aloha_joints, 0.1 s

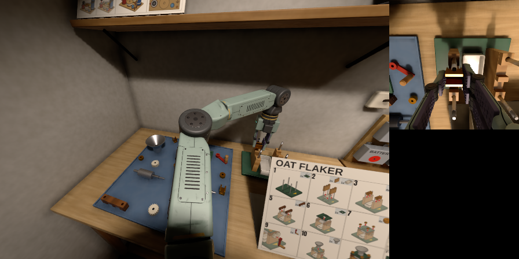R joints -7 109 90 73 72 95 -51, 741 -310 133, 0 0 -100, -28 -96 0, 29. Torso joints 601. Base. Camera 245 1 550, 83 1 -56, 1 -100 0
[-0.118, 1.897, 1.575, 1.268, 1.256, 1.665, -0.882, 0.24, 0.601, 0.000, 0.000, 0.000]

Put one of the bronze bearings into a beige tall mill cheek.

[-0.120, 1.899, 1.576, 1.273, 1.258, 1.662, -0.889, 0.20, 0.601, 0.000, 0.000, 0.000]
